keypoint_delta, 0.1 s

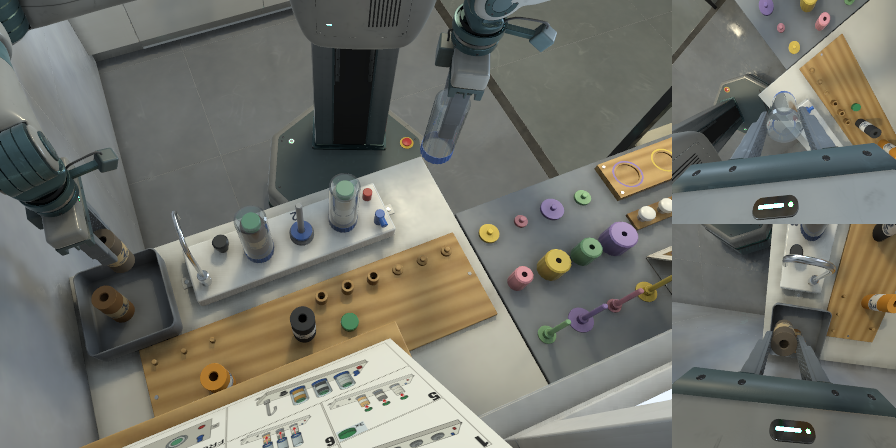R -375 779 330, 0 100 0, 37 0 -93, 43. L 195 677 522, 0 100 0, -15 0 -99, 57. Base. Camera 964, 1 90 43, 100 -1 0

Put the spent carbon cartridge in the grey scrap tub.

R501502500502501493496501508 L500500500501499511498499488 B500500500
